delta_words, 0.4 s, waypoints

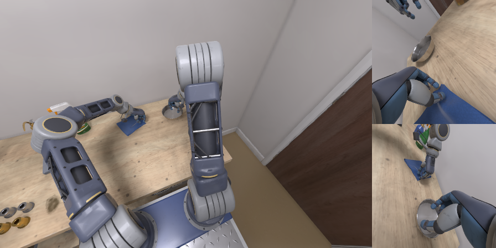R -67 540 582, 0 100 0, -86 0 51, 20, tips 12 16 105, 13 62 105, 5 37 63, -8 34 56. L -293 651 589, -3 100 -2, -85 -4 -53, 6, tips 13 -26 104, 13 -52 105, 5 -37 62, -8 -33 55. Camera 681, 0 75 66, 100 0 0

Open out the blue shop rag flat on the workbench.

R close 1t500500500i500500500m500500500r500500500 L down 16 tipnear 1 cw 2 tipleft 1 open 1t500500500i499500500m500500500r500500501
